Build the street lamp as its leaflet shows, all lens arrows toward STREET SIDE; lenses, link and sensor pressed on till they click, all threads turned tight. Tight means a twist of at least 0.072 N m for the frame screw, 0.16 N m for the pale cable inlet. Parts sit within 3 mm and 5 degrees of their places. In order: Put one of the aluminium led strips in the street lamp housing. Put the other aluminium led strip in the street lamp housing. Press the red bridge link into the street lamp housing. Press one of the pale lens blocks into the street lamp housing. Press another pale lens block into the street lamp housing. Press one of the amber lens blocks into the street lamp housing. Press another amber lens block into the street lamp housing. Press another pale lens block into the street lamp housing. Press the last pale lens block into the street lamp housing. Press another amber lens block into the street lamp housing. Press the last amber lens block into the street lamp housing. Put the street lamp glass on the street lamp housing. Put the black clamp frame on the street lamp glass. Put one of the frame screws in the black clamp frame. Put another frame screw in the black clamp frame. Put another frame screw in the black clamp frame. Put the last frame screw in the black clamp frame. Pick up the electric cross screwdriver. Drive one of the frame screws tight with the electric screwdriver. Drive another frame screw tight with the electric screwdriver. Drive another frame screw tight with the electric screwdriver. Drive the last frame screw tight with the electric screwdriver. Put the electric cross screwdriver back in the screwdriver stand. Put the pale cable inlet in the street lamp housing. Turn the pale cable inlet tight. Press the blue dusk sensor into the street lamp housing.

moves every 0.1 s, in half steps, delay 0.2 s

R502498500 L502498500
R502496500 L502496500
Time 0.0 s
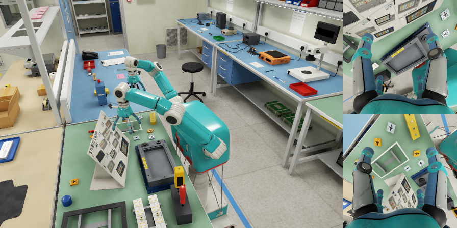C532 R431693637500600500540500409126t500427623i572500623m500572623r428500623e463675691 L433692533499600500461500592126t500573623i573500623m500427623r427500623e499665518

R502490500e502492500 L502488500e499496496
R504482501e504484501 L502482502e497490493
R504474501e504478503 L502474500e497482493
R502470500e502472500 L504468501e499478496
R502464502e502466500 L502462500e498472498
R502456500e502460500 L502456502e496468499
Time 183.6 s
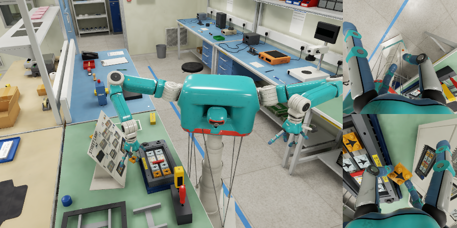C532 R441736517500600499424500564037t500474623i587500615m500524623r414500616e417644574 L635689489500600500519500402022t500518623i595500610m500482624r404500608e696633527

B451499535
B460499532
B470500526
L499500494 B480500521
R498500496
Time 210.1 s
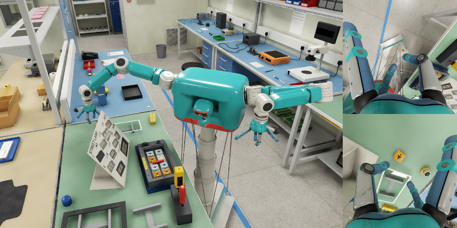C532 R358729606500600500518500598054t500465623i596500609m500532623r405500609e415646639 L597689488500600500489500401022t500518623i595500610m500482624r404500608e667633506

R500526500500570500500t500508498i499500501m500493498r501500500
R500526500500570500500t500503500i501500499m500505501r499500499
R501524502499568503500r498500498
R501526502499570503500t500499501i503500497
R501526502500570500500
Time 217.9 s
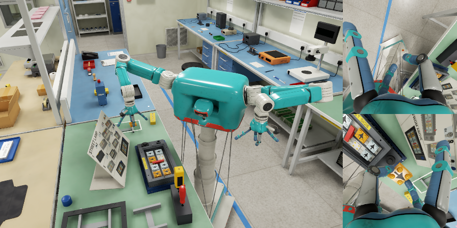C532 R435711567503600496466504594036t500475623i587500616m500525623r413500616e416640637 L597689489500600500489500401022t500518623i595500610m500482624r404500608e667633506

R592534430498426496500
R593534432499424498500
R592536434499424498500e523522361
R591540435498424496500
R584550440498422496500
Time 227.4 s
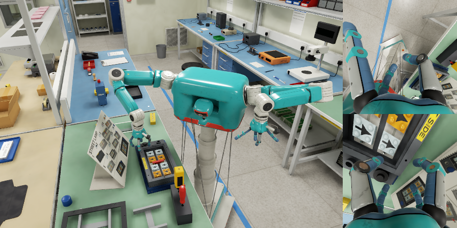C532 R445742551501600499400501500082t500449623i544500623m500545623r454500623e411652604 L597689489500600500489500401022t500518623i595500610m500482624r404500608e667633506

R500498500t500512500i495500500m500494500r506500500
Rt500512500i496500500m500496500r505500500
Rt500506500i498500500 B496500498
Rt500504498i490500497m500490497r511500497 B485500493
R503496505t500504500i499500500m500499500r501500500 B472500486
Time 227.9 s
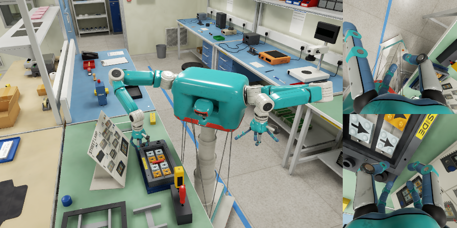C532 R444743551500600500400500501052t500465623i530500623m500530623r469500624e411652604 L597689488500600500489500401022t500518623i595500610m500482624r404500608e667633506

Rt500506499i493500498m500492498r508500498 B459500482
Rt500512497i486500495m500486495r514500495 B449499477
R502496504t500501500i499500500m500499500r501500500 B443499471
Ri507500502m500507502r493500502 L500498500 B440499465
R499498503r489500503 L498498501 B441499463
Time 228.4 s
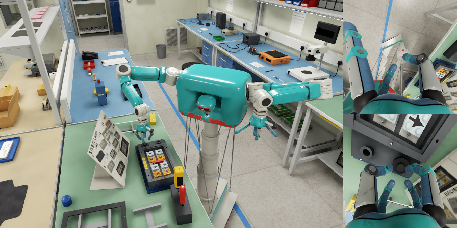C532 R451743572500600500400500506035t500474622i522500621m500522621r478500621e420652626 L600689501500600500484500401022t500518623i595500610m500482624r404500608e671633515

Rt500497501 B447498465
B455497466
B467497470
B481497475
hold
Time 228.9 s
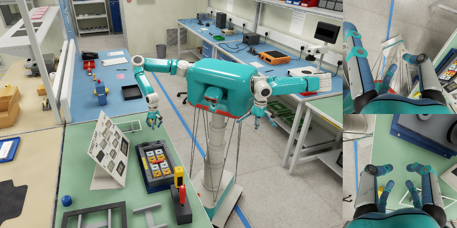C532 R464743606500600499401500514043t500471623i528500623m500528623r472500623e438652662 L607689523500600500475500403022t500518623i595500610m500482624r404500608e678633531

hold
R500498497 L502498499
hold
hold
L500498500
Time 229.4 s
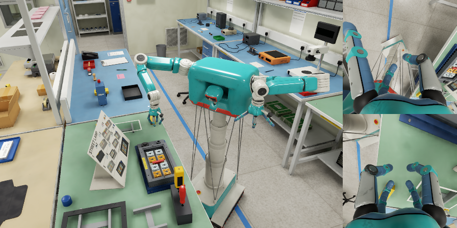C532 R465743614500600500402500518044t500471623i528500623m500528623r472500623e442652672 L604689525500600500471500404022t500518623i595500610m500482624r404500608e676633530

hold
hold
hold
hold
R471498514491504494500 B500500500
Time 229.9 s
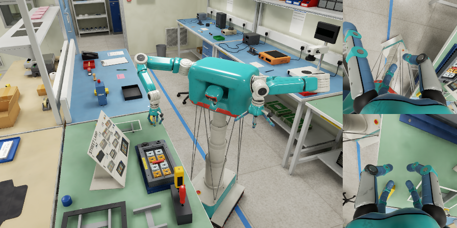C532 R466743614500600500402500519044t500471623i528500623m500528623r472500623e442652672 L604689525500600500471500404022t500518623i595500610m500482624r404500608e676633530

R438498531482510486500
R412500546474514479500
R399500552469514478500
R392498556466516481500
R389500555466516481500
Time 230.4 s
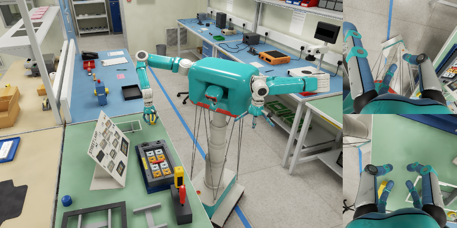C532 R454743619509599488404511524044t500471623i528500623m500528623r472500623e444651686 L604689525500600500471500404022t500518623i595500610m500482624r404500608e676633530

R389500555464516482500
R392500556462516483500
R392500556460516487500
R394500552460516490500
R399500548461516491500e489552488
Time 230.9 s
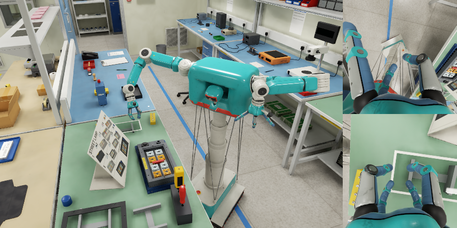C532 R425743633521587456412537530044t500471623i528500623m500528623r472500623e449653702 L604689525500600500471500404022t500518623i595500610m500482624r404500608e676633530

R406502545464514492500e486564478
R432516533475510496500e487566472
R464532519484506499500
R486526508
hold
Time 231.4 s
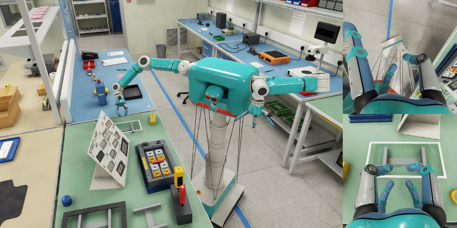C532 R400745644520567428420553527044t500471623i528500623m500528623r472500623e446667699 L604689525500600500471500404022t500518623i595500610m500482624r404500608e676633530

hold
hold
R498516491
R498534481
R502544479
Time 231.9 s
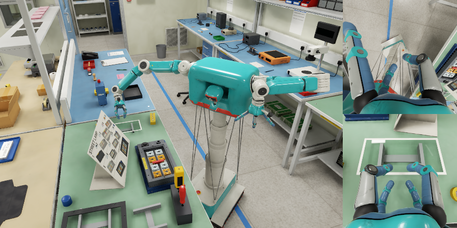C532 R399748645520564426420554526044t500471623i528500623m500528623r472500623e446672697 L604689525500600500471500404022t500518623i595500610m500482624r404500608e676633530

R504540482
R506528478
R508512474
R506500481
R502498493
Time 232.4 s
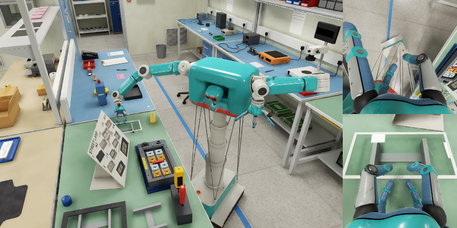C532 R399758640520564426420554526044t500471623i528500623m500528623r472500623e445680692 L604689525500600500471500404022t500518623i595500610m500482624r404500608e676633530

hold
Rt500504500i496500500m500495500r504500500
Ri495500500r505500500
Rt500504500m500495500
Rt500504500i495500500m500494500r505500500
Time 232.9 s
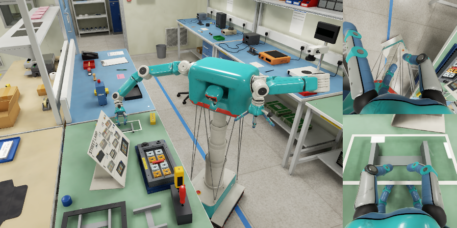C532 R399758637519564426420554526043t500472623i528500623m500528623r472500623e445680691 L604689525500600500471500404022t500518623i595500610m500482624r404500608e676633530

Rt500504500i495500500m500495500r505500500
Rt500504500i495500500m500494500r505500500
Rt500504500i495500500m500494500r505500500
Rt500504500i495500500m500494500r505500500
Rt500504500i495500500m500499499r505500500
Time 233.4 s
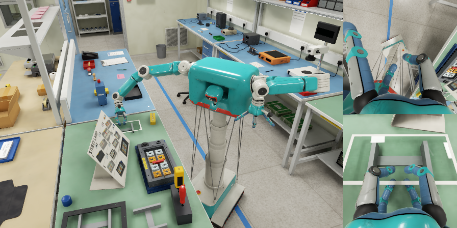C532 R399758637519564426420554526028t500478623i521500623m500520623r479500623e445680691 L604689525500600500471500404022t500518623i595500610m500482624r404500608e676633530

Rt500504500i495500500m500500499r501500500
Rt500504500i495500500
Rt500504501i499500500
Rt500504500
Rt500505500
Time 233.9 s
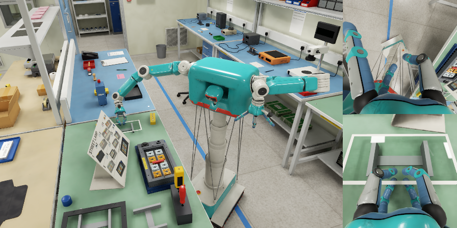C532 R399758637519564426420554526021t500484623i515500624m500518623r482500624e445681691 L604689525500600500471500404022t500518623i595500610m500482624r404500608e676633530

Rt500506500
Rt500501499i498500499m500498499r503500499
Rt500508495i486500493m500486494r515500493
Rt500516489i476500485m500474485r526500485
Rt500521485i470500478m500469479r532500478
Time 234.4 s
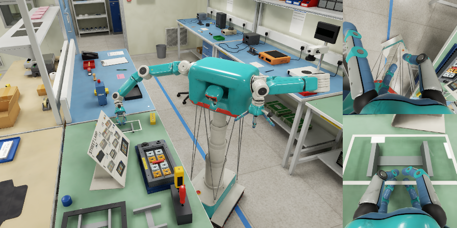C532 R399758637520564426420554526017t500489624i515500623m500519623r481500624e445681691 L604689525500600500471500404022t500518623i595500610m500482624r404500608e676633530

Rt500519487
Rt500516489i475500482m500470479
Rt500514491i477500484m500471480
Ri478500486
hold
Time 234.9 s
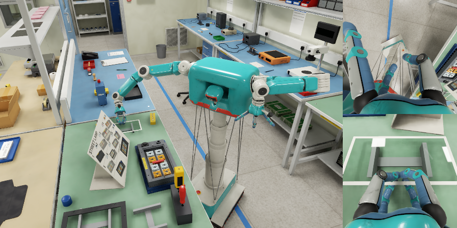C532 R399758637519563425420555525009t500494620i508500619m500516623r484500623e445681691 L604689525500600500471500404022t500518623i595500610m500482624r404500608e676633530

hold
Ri479501486m499470479r530501478e506510511
R501504502t500513492i479501487m499470479r530501479e508518517
Ri479501487m499470479r530501479e510516517
Ri479502487m499470479r530502478e508516514
